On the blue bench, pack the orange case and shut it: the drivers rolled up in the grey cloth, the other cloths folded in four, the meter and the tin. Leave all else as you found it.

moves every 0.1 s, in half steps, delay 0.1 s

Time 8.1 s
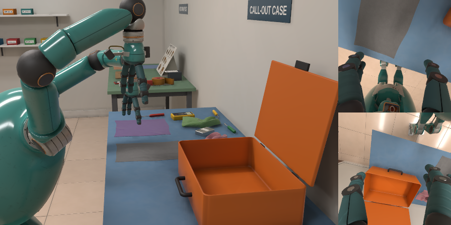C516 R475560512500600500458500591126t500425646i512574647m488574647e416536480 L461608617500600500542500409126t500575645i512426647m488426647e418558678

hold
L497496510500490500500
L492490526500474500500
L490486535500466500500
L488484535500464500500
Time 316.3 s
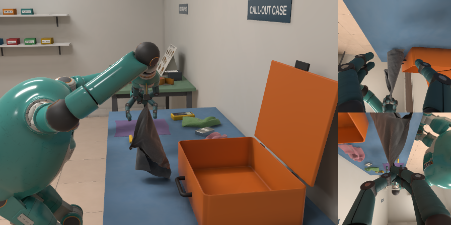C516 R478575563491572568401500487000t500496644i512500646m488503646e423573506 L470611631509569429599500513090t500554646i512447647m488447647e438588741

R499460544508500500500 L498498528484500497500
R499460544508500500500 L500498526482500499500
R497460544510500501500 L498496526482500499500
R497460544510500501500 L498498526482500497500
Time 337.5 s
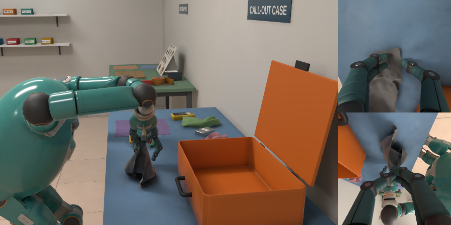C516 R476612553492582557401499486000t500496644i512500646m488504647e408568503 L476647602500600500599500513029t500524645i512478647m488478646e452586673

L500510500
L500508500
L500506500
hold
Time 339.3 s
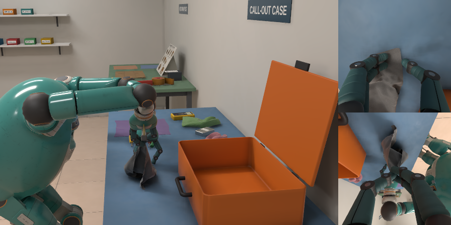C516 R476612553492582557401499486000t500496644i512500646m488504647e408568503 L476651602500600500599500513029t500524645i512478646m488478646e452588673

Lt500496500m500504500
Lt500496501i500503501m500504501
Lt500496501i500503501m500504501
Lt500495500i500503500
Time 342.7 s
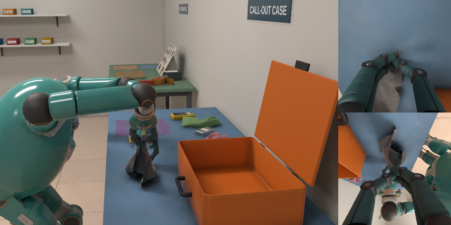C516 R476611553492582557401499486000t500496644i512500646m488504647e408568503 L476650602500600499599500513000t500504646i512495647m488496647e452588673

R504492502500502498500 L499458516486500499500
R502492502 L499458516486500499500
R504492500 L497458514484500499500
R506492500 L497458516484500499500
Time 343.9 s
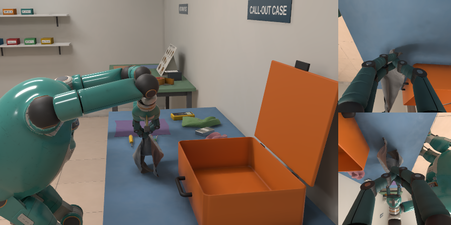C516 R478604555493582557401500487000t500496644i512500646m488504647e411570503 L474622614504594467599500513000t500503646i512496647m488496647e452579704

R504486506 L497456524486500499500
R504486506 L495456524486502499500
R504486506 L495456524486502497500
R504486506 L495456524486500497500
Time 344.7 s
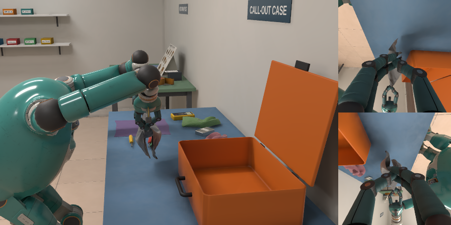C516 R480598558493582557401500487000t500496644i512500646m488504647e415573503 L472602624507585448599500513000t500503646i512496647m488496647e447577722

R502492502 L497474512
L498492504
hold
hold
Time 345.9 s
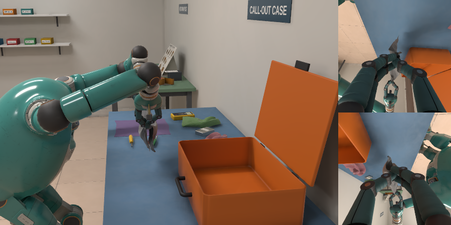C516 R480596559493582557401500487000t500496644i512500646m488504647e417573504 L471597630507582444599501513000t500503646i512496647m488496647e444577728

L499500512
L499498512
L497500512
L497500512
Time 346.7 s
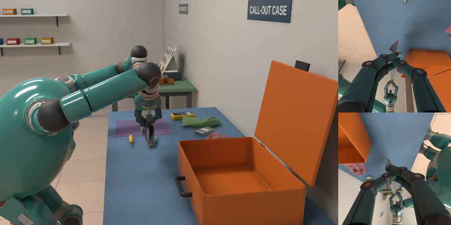C516 R480596559493582557401500487000t500496644i512500646m488504647e417573504 L470597635507582444599501513000t500503646i512496647m488496647e442578732

L499500512
L499500512
L499500512
L499500512
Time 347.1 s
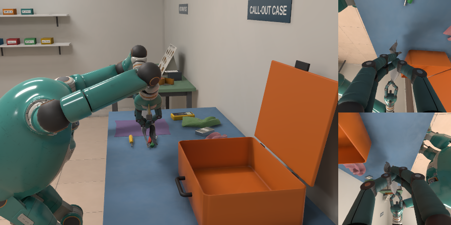C516 R480596559493582557401500487000t500496644i512500646m488504647e417573504 L470597637507582444599501513000t500503646i512496647m488496647e441578734

L497500512
L497500510
L499500510
L499500512
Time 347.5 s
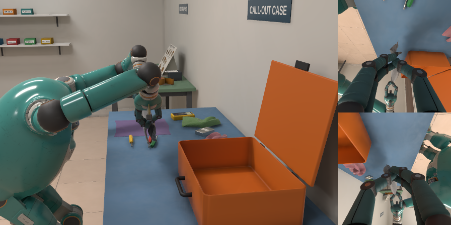C516 R480596559493582557401500487000t500496644i512500646m488504647e417573504 L469597640507582444599501513000t500503646i512496647m488496647e440579736

L497500512
hold
L500500502
hold
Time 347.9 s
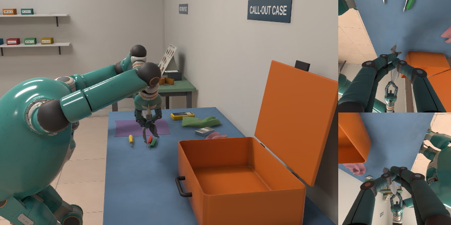C516 R480596559493582557401500487000t500496644i512500646m488504647e417573504 L469597641507582444599501513000t500503646i512496647m488496647e439579738

hold
hold
R500500500
hold
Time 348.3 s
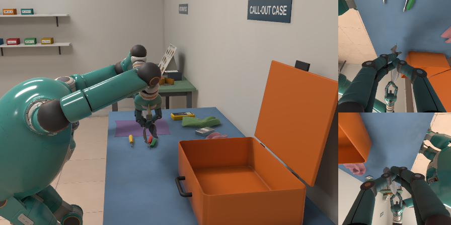C516 R480596559493582557401500487000t500496644i512500646m488504647e417573504 L469597641507582444599501513000t500503646i512496647m488496647e439579738

hold
hold
hold
hold
R484506499 L484506497
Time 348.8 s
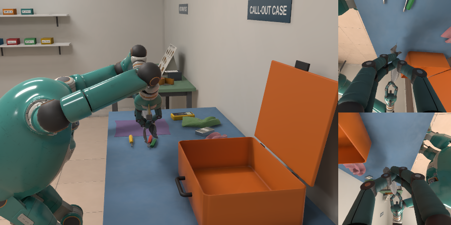C516 R480596559493582557401500487000t500496644i512500646m488504647e417573504 L469597641507582444599501513000t500503646i512496647m488496647e439579738

R468512496 L468510494502500500500
R460514494 L460510494504500498500
R460514494e452476495 L462510494506500500500
R462514496e454478497 L462512492
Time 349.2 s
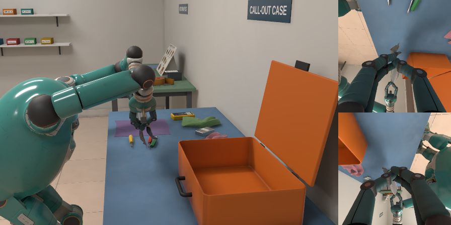C516 R475599558493582557401500487000t500496644i512500646m488504647e409568503 L464599640507583445599500513000t500503646i512496647m488496647e438579739

R462512496e454474501 L462514492504500500500
R462514496e456474503 L462512494504500500500
R462512496 L462510492504500500500
R462514496 L464512492504500500500
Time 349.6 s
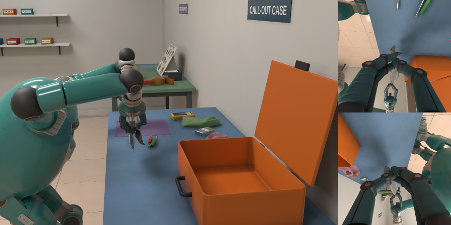C516 R466602557493582557401500487000t500496644i512500646m488504647e399563503 L455602639507585448599500513000t500503646i512496646m488496647e438577739

R466516494 L468514492506502500500
R484524497494500500500 L486524493508502502500e505490488
R506534500490500499500 L506534494510500503500e509498487
R518538503488500501500 L518538497510500501500e513510485
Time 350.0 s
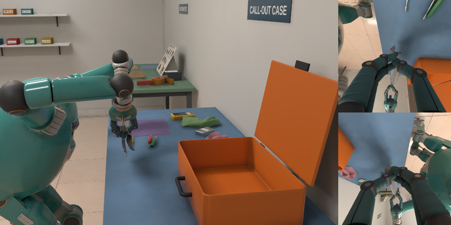C516 R460606556493583556401501487000t500496644i512500646m488504647e391560504 L449606637506587452599500513000t500503646i512496646m488496647e439576737

R520538503488500499500 L520538497510500501500
R522536503492500500500 L524536497508500500500
R526530504494500500500 L528530500506500500500
R530528504494500498500 L532528502506500500500
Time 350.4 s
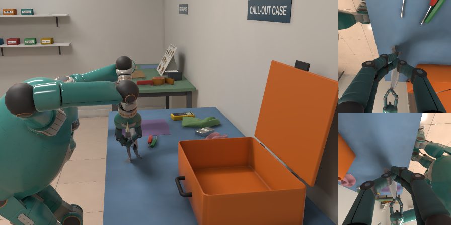C516 R464614557493587549401499487000t500496644i512499646m488504647e397562503 L454614637506591458599500513000t500503646i512496646m488496647e441578734

R530528504494500498500 L534530502506500500500
R530530504 L532530502504500500500
R530530504496500500500 L530528502504498500500
R530528504494500500500 L530528502504498500500
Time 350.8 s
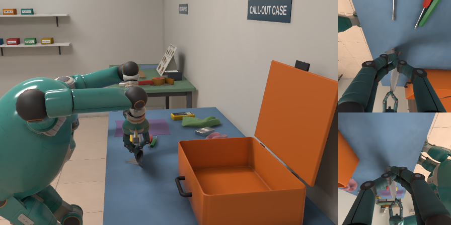C516 R470620558494588546401500487000t500496644i512499646m488504647e404566502 L461620637505592461599500513000t500503646i512496646m488496647e443581732

R530528504494500498500 L532530502504500500500
R528528504494500498500 L532530502504500500500
R528528504t500523486 L532528502506500500500
R526526504496500500500 L532524502506500500500
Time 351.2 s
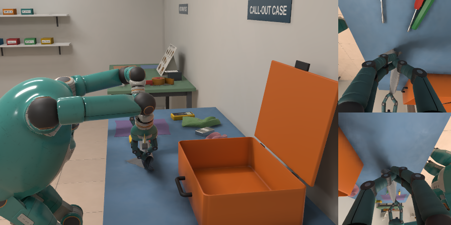C516 R477627559494590543401500487000t500496644i512500646m488504647e412571502 L468627638505593464599500513000t500503646i512496646m488496647e445585730

R524524503494502500500 L532524502506500500500
R524522505492502498500 L534524504506500500500
R522520503494500498500 L534522504506500500500
R522522503494500500500 L534522504506500500500
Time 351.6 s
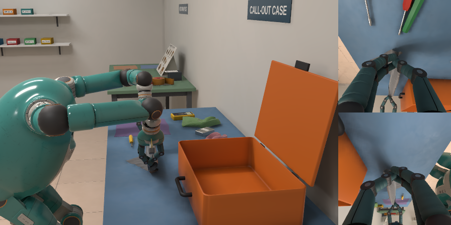C516 R482632559495592539401500487000t500496644i512500646m488504647e418577503 L475632638504595469599500513000t500503646i512496646m488496647e447587726

R522524503494500500500 L534522504506500500500
R522522503494500500500 L534522504
R520520503494500498500 L530520504504500498500
R514512503 L518512503
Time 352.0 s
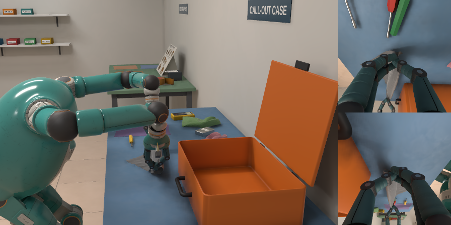C516 R487637560495593535401500487000t500496644i512500646m488504647e424581504 L482637639503596472599500513000t500503646i512496646m488496647e448589723

L506504500
hold
hold
hold
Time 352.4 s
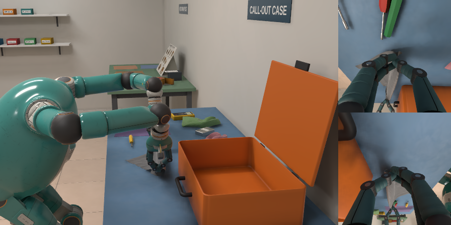C516 R489639560496594534401500487000t500496644i512500646m488504647e425583505 L485639639504596474599499513000t500503646i512496646m488496647e449590722

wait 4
R500500500500500502500
Rt500513492i500491494m500488493
Rt500495499i500509499m500505498
Rt500481501i500516500m500517499
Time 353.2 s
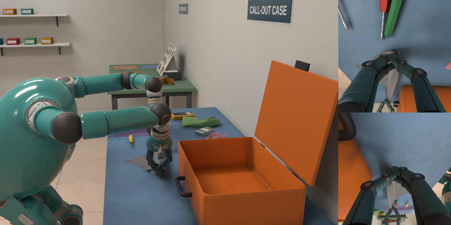C516 R489639560495594534401500487000t500496644i512500646m488504647e425583505 L485639639504596474599499513000t500503646i512496646m488496647e449590722

Rt500478502i500524501m500519500
Rt500480502i500522501m500516501
Rt500492501i500511501m500507501
Rt500499500
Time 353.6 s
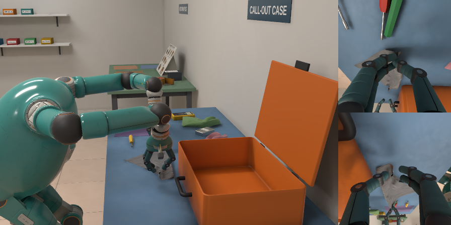C516 R489639560495594534401500487027t500476645i512520646m488521646e425583505 L485639639504596474599499513000t500503646i512496646m488496647e449590722

R500500498t500502500i500499500
R500498496
R500496494i500499500
R501492490
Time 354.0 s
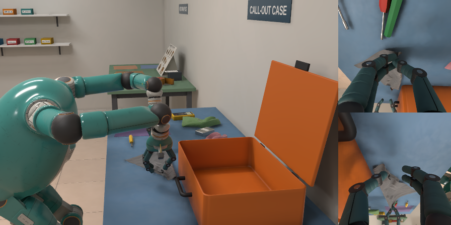C516 R489639560495594534401500487031t500475645i512524646m488523647e425583505 L485639639504596474599499513000t500503646i512496646m488496647e449590722

R501488488
R503480484
R503476484
R501484490
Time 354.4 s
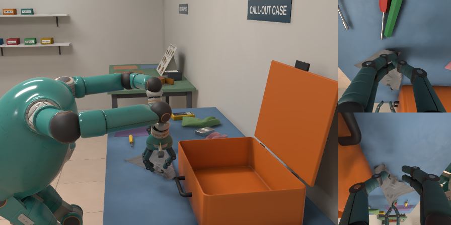C516 R489636557495594534401500487031t500476645i512523646m488523647e424582505 L485639639504596474599499513000t500503646i512496646m488496647e449590722

hold
hold
hold
R482486507490508499500
R463472514480518501500
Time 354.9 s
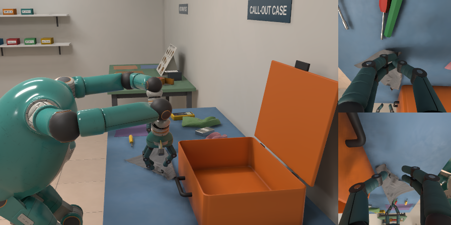C516 R489634556495594534401500487031t500476645i512523646m488523647e424581505 L485639639504596474599499513000t500503646i512496646m488496647e449590722

R457464517476522503500
R459468520478522505500
R458486536484526503500
R456502557488530501500
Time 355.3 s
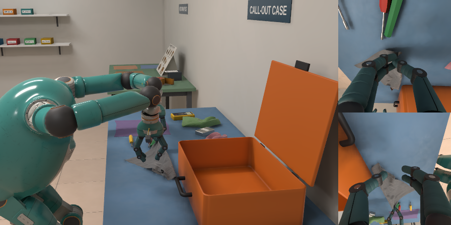C516 R481627559498598519400497502031t500476645i512523646m488523647e422578504 L485639640504596474599499513000t500503646i512496646m488496647e449590722

R454508567490532503500
R454510567492532504500
R456510567492532502500e541510520
R456510567492532502500
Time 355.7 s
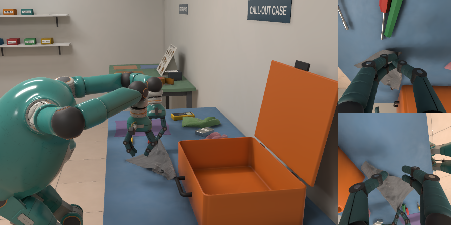C516 R471628573500599511403497526031t500476645i512523646m488523647e427580506 L485639640504596474599499513000t500503646i512496646m488496647e449590722

R456510567492532502500
R456510567492534504500
R456510567490534503500
R460510568492532502500
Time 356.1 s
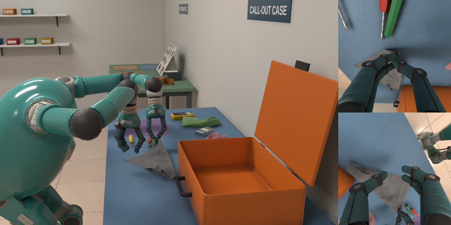C516 R461630588501600504412499548031t500476645i512523646m488523647e439583514 L485639639504596474599499513000t500503646i512496646m488496647e449590722

R472520570496526502500
R486530571498518502500
R494534572500516500500
R496532568502516500500
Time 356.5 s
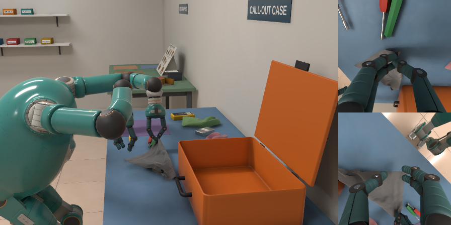C516 R454635603500600499423500564031t500476645i512523646m488523647e455588529 L485639639504596474599499513000t500503646i512496646m488496647e449590722

R497518542
hold
R500500500
R500500500500500500500
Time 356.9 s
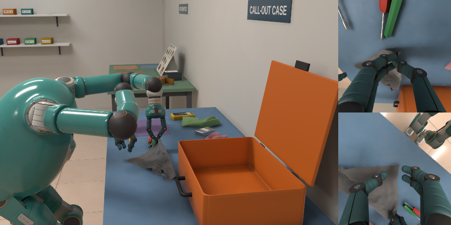C516 R454639612500600500428500570031t500476645i512523646m488523647e461592539 L485639640504596474599499513000t500503646i512496646m488496647e449590722

hold
R500502500
R500510502500502500500
R502518504500504500500
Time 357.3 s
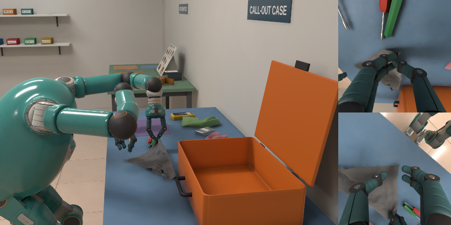C516 R454639613500600500428500570031t500476645i512523646m488523647e461592539 L485639640504596474599499513000t500503646i512496646m488496647e449590722

R504522506500506498500
R506522506500506498500
R506522506500504500500
R506522506500504500500e502506504
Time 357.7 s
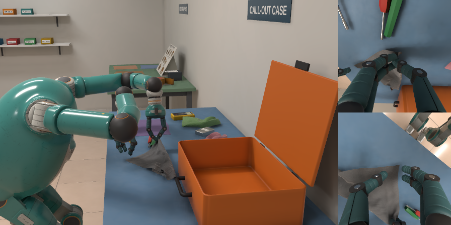C516 R454643614500600500431501572031t500476645i512523646m488523647e461595540 L485639640504596474599499513000t500503646i512496646m488496647e449590722

R502518504
R500512502
R500510500
R500508500
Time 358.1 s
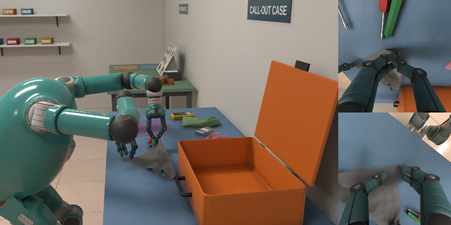C516 R455647615500600500432501574031t500476645i512523646m488523647e462596540 L485639640504596474599499513000t500503646i512496646m488496647e449590722

R500510500
R500510500
R500506500
hold
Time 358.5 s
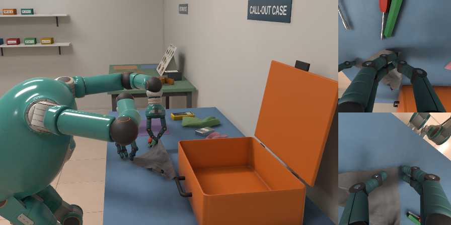C516 R455649615500600500432501574031t500476645i512523646m488523647e461597540 L485639639504596474599499513000t500503646i512496646m488496647e449590722

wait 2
R500502500
R500504500
R500504500
R500504500
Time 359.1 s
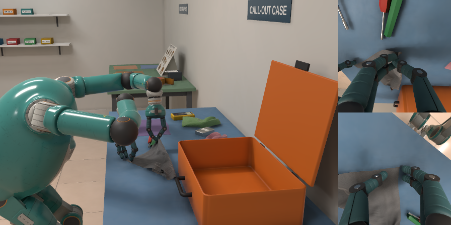C516 R455650615500600500432500574031t500476645i512523646m488523647e461598540 L485639639504596474599499513000t500503646i512496646m488496647e449590722

R500504500
hold
R500504500
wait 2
Rt500505500i500496500m500495500
hold
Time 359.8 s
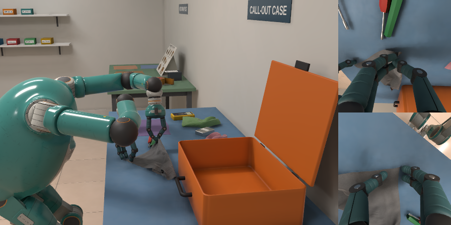C516 R455651615500600500432500574030t500476645i512523646m488523646e461598540 L485639639504596474599499513000t500503646i512496646m488496647e449590722

Ri500496500
Rt500505500i500496500m500495500
Ri500496500m500496500
Rt500504500i500496500m500496500
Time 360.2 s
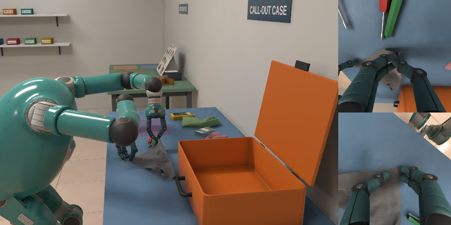C516 R455651615500600500432500574021t500481645i512519646m488518646e461598540 L485639639504596474599499513000t500503646i512496646m488496647e449590722

Rt500504500i500496500m500496500
R500504498t500504500i500496500m500496500
Rt500504500i500496500m500496500
Rt500504500i500496500m500496500
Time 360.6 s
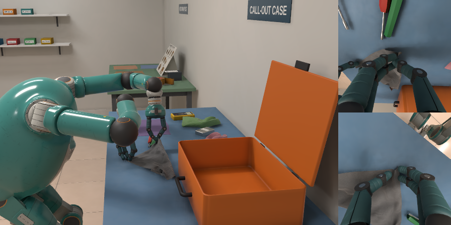C516 R455651615501600500432501574011t500486645i512514646m488514646e461598540 L485639639504596474599499513000t500503646i512496646m488496647e449590722

R500504500i500496500m500496500
Rt500503500i500496500m500496500
Rt500503501i500496501m500496501
Rt500503501i500496501m500496501
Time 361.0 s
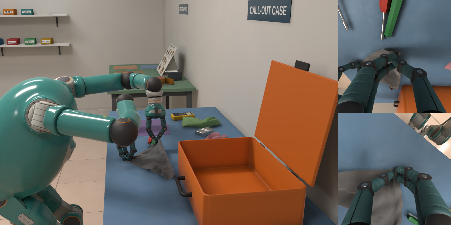C516 R455651615501600500432501574001t500491645i512509646m488509646e461598540 L485639639504596474599499513000t500503646i512496646m488496647e449590722

Rt500503501i500496500m500496500
Rt500504500i500494500m500494500
Rt500505500i500494500m500494500
Rt500500499i500494499
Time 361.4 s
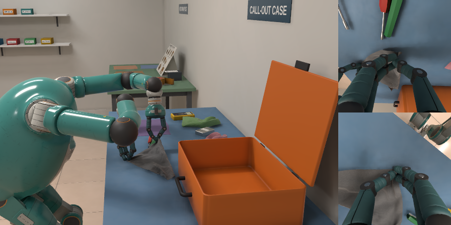C516 R455650615501600500432501574000t500493646i512506648m488506648e461598540 L485639639504596474599499513000t500503646i512496646m488496647e449590722

R500504498t500509496i500493496m500492496
Rt500519490i500485492m500485492
Rt500528484i500479489m500479488
R500504500t500528483i500479488m500477487
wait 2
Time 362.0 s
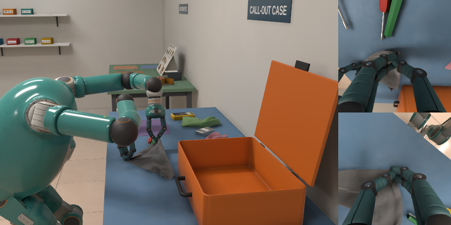C516 R455651615501600500432501574000t500495645i512502646m488504647e461598540 L485639639504596474599499513000t500503646i512496646m488496647e449590722

Ri500481489
R500504500
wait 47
R502486494500496498500 L500488500504490500500
R505468488500492494500 L500476498508480500500
R507458488500490492500 L498472498508476498500
R505458488500490494500 L498474498508476498500
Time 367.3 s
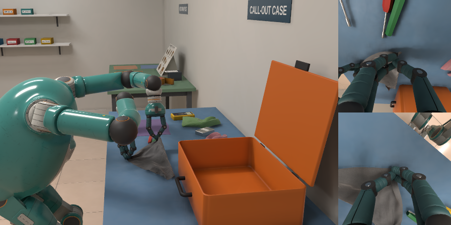C516 R456647613503600500430502572000t500495645i512501646m488504647e461596539 L485636639506597477598499520000t500503646i512496646m488497647e449587720

R505458488500488494500 L500474498508476500500
R507456488500488492500 L500474498506478498500
R515456485499486490500 L500470498504478494500
R519456481497482488500 L500466498501476490500
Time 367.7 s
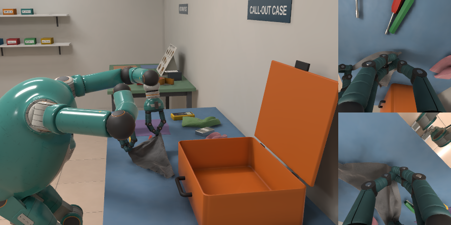C516 R457638611508600501425506565000t500496645i512501646m488504647e459590536 L485631639511598483593496537000t500503646i512496646m488497647e450582717

R523454479497482486500 L500464496499476488500
R523454481497482484500 L500464496499478488500
R523456479497480484500 L500464496501478488500e494468494
R523456479497480486500 L500466496501478490500e494468492
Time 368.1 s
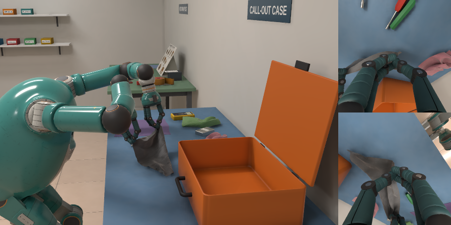C516 R462628607519598501418515554000t500496645i512501646m488505647e456585533 L485623639522597486584489553000t500503646i512496646m488497647e449576717

R523456479497482486500 L500466496499478490500e494470492
R523456481495482484500 L500464496499476488500
R523456481495480484500 L500466496499476488500
R523456479497480486500 L500466496499478488500
